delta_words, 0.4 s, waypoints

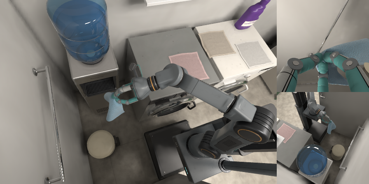R -26 622 225, -88 43 -21, 41 90 10, 0, tips 0 -7 147, 8 4 148, -7 5 147. Camera 1057, 10 92 37, 99 -11 0

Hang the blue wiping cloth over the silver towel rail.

R left 69 up 29 near 68 tipnear 2 ccw 5 tipleft 9 open 46t500532476i462479463m537479464
